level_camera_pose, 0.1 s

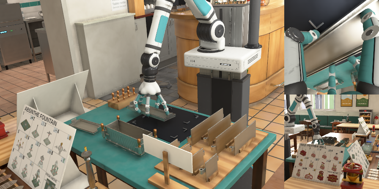R -19 604 1318, -10 99 -5, -69 -11 -72, 85, tips 0 -53 147, 90 -30 145, 28 41 146, -28 41 146, -98 -32 141. Base. Camera 1497, -3 37 93, 100 9 0
R495651580490599495431489428085t500500500i500500500m500500500r500500500l500500500 B500500500

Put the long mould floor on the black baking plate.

R497651575490599495431489428071t500533490i499501501m495474493r504473493l503501502
